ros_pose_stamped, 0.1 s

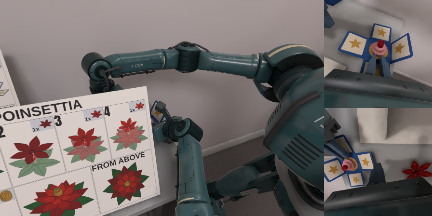R 577 -131 62, -15 -1 -99, 79 60 -13, 0. L 449 -170 16, 47 -63 -61, -80 -60 0, 13. Base. Camera 456 326 539, -5 -75 -65, -100 -1 10
right_pose: {position: {x: 0.5767, y: -0.1313, z: 0.0622}, orientation: {x: -0.445, y: -0.892, z: 0.039, w: 0.064}}
right_gripper: {position: 0.0000}
left_pose: {position: {x: 0.4485, y: -0.1705, z: 0.0159}, orientation: {x: 0.803, y: -0.401, z: 0.394, w: 0.197}}
left_gripper: {position: 0.0127}
base: {forward: 0.0000, left: 0.0000, turn_left: 0.000}

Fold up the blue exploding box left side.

right_pose: {position: {x: 0.5758, y: -0.1295, z: 0.0502}, orientation: {x: -0.445, y: -0.893, z: 0.037, w: 0.064}}
right_gripper: {position: 0.0037}
left_pose: {position: {x: 0.4485, y: -0.1697, z: 0.0123}, orientation: {x: 0.805, y: -0.402, z: 0.390, w: 0.195}}
base: {forward: -0.0001, left: 0.0002, turn_left: 0.000}
